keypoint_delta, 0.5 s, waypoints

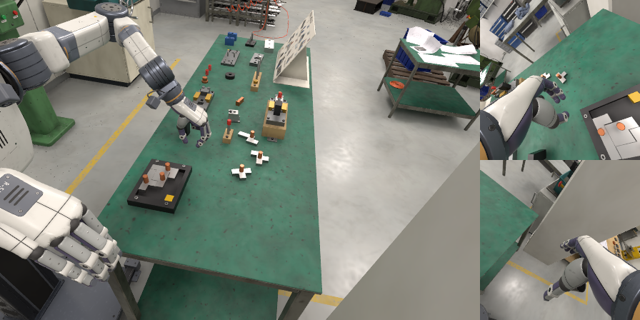R -197 362 197, 0 100 0, 99 0 -17, 96, tips 15 -12 123, 21 106 124, 4 106 125, -13 107 122, -28 104 102. L -98 554 673, -6 100 -2, -100 -6 8, 25, tips 15 -26 124, 24 -67 125, 6 -67 125, -10 -40 66, -21 -39 59. Camera 677, 6 68 73, 100 -9 0

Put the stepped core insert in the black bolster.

R500500500 L568501566519501474498498524t500500500i500500500m500500500r500500500l500500500
